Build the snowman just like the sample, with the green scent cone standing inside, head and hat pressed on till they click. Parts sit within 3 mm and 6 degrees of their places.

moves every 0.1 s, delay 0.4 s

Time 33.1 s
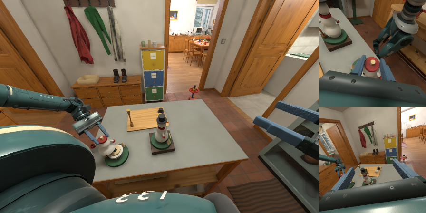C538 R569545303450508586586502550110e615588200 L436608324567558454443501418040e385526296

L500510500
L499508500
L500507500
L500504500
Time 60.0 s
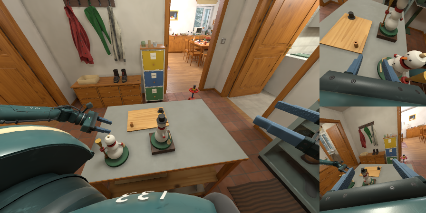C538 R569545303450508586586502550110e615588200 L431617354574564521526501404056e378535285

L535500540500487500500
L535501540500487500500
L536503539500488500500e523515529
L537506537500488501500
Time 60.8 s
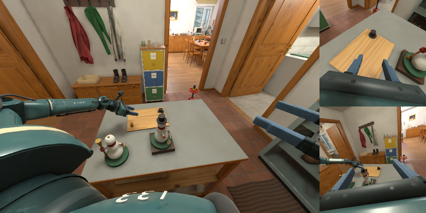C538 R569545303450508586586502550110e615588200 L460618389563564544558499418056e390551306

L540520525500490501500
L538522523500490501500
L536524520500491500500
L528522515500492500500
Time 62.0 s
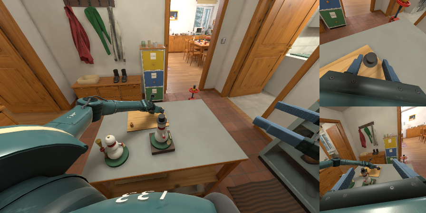C538 R569546303450508586586502550110e615588200 L499635415544564563582499443056e431567329

L499501500
hold
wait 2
L502505504
L504509508
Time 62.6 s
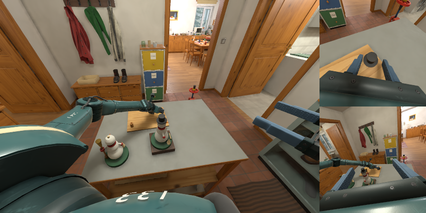C538 R569546303450508586586502550110e615588200 L499635415544564563582500443056e431567329

L505511510
L505512510
L505511508
L505509507e519504501
L503506504e512503501
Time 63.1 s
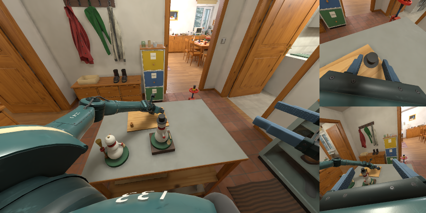C538 R569546303450508586586502550110e615588200 L500637417544564563582499443056e434567330

hold
hold
L499500500500500500460
L500500500500500500460
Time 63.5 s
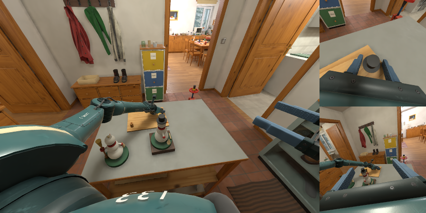C538 R569546303450508586586502550110e615588200 L502642420544564563582499443056e443569331

L500500500500500500460
L500500500500500500460
L500500500500500500463
hold
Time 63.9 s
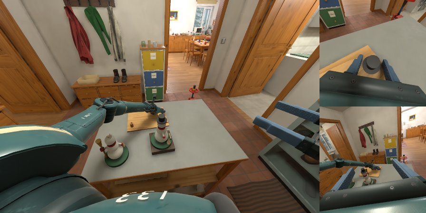C538 R569545303450508586586502550110e615588200 L502642421544564563582500443055e444569331

hold
hold
L499489500
L498478498
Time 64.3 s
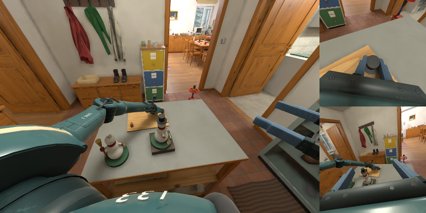C538 R569545303450508586586502550110e615588200 L502642421544564563582500443032e444569331

L492465490500502500500
L487459481500504500500e454470498
L481454476500505499500e448469493
L480456471499506500500e450472488
L480458471499506500500e454473484
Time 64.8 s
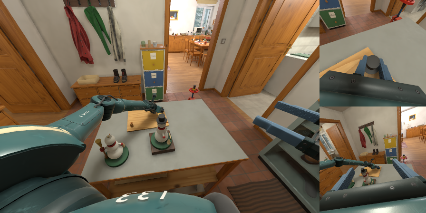C538 R569545303450508586586502550110e615588200 L502637421544564563582500443031e441565332

L480457471500506500500e457473481
L478461469500507500500
L477462467499508500500
L475467465499508500500
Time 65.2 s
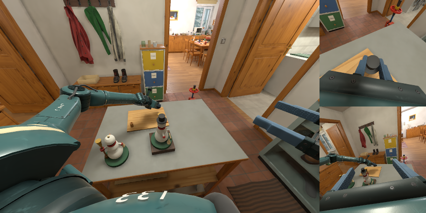C538 R569545303450508586586502550110e615588200 L495620411548564560578500438031e421553329

L474470463500509500500
L472475460500510500500
L470480458499511500500
L468486457499512499500
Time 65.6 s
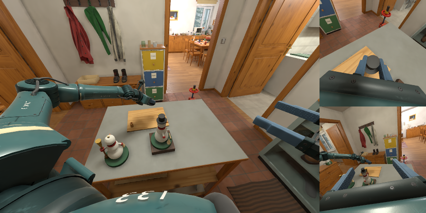C538 R569545303450508586586502550110e615588200 L485603398553564556572500431031e403544320

L468491456500513499500
L468496456500513500500
L468498455500513500500e482505453
L467499454500513500500e484509450
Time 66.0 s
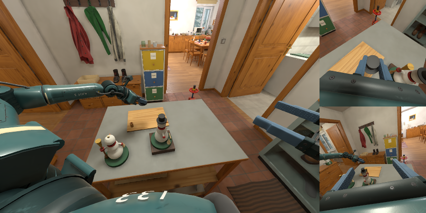C538 R569545303450508586586502550110e615588200 L473592382560564548563500422031e388542304

L467500454500513499500e488512450
L467501454499514499500
L467500455499514500500
L467501456500513500500
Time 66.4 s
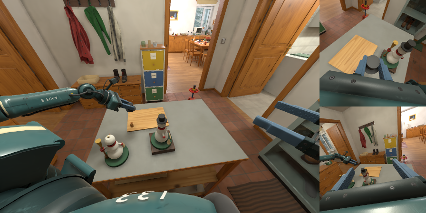C538 R569545303450508586586502550110e615588200 L459590363567564537548501412031e377543284

L466503455500513500500e501508457
L467506455500512499500e504509460
L468510457500512499500e505506464
L475512467500509500500e505504475
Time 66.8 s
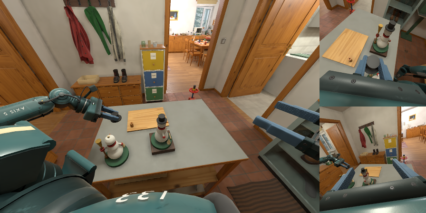C538 R569545303450508586586502550110e615588200 L445590344573564524531500405031e374547263

L482512478500506500500e503501484
L491508489e502501493
L497503496499502500500
hold
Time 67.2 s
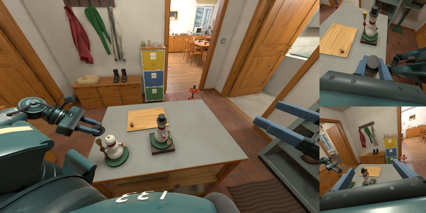C538 R569545303450508586586502550110e615588200 L432593325576564512515501401031e375551245

L500500500500500500500
hold
L502500501
L508500504
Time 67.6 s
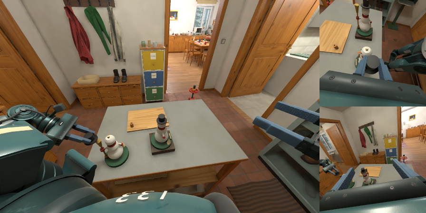C538 R569546303450508586586502550110e615588200 L427596319577564508509501400031e376552241

L516501508
L524501513
L527501515
L524502513
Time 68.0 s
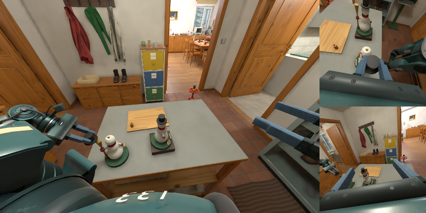C538 R569546303450508586586502550110e615588200 L427597319577564508509501400031e376552241

L519503509
L511505505
L504507502
L500508501
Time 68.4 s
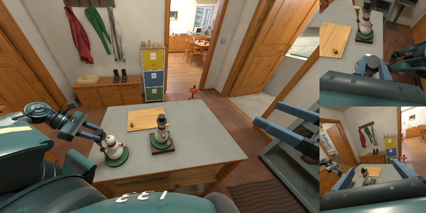C538 R569546303450508586586502550110e615588200 L436597324576564507509500400031e375551248

L499508500
L500505500
hold
hold
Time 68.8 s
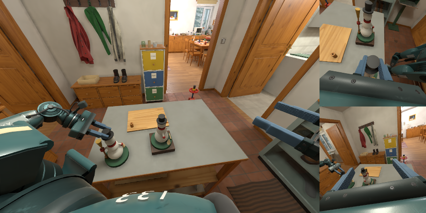C538 R569546303450508586586502550110e615588200 L442599327577564507509501400031e374550253

hold
hold
L500503500e500503499
L500506500e500503500
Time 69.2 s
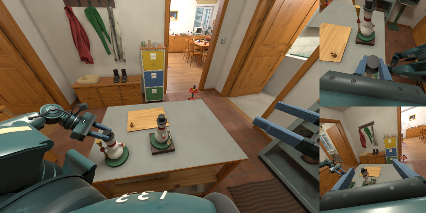C538 R569546303450508586586502550110e615588200 L442601327577564507509501400031e374550254

L499507500e500502500
L499508500e500501501
hold
hold
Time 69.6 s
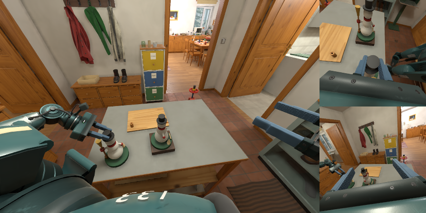C538 R569546303450508586586502550110e615588200 L442602327577564507509501400031e374551254

L499504500
L499501500
L499497500
L499494500
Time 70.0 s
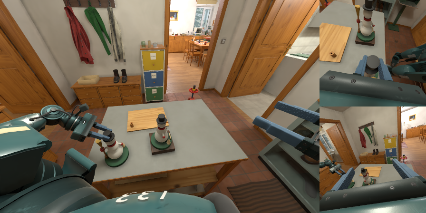C538 R569546303450508586586502550110e615588200 L442602327577563508509501400031e374551254

hold
hold
hold
hold
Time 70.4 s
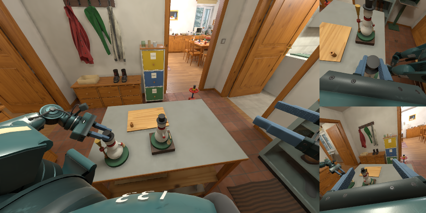C538 R569545303450508586586502550110e615588200 L442601327577564507509500400031e374551254

L500502500
L499505500500501500516
hold
hold
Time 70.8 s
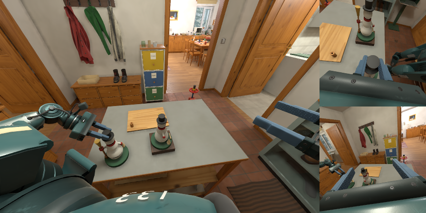C538 R569545303450508586586502550110e615588200 L442601327577564507509500400031e374551253

hold
L499499500
L493493500
L487484499
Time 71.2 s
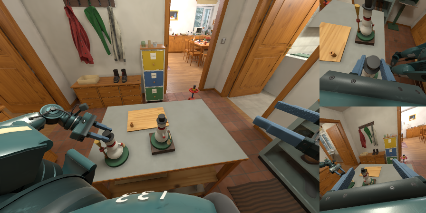C538 R569545303450508586586502550110e615588200 L441602327577564507508500400046e374551254

L482475498
L478469498500500500503e501500486
L470468498e502503489
L463472498
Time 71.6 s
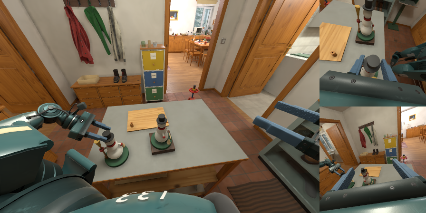C538 R569545303450508586586502550110e615588200 L439600327577564507508501400047e374551253

L465483498
L472494498
L484500499
hold
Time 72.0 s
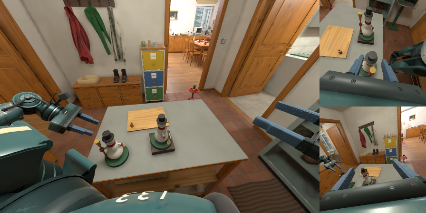C538 R569546303450508586586502550110e615588200 L428587326577564507509501400050e375551248

hold
L501500500
hold
hold
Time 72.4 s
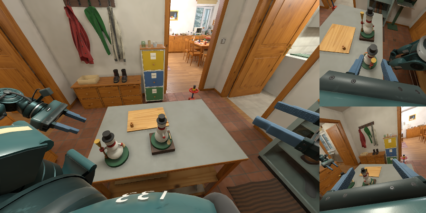C538 R569546303450508586586502550110e615588200 L418584325577564507508501400050e375550246

hold
hold
hold
hold
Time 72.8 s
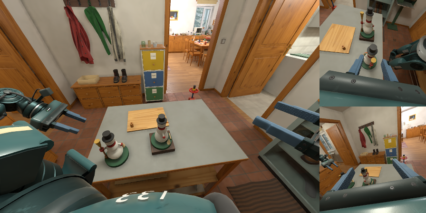C538 R569546303450508586586502550110e615588200 L418584325577564507508501400050e375550246

hold
hold
hold
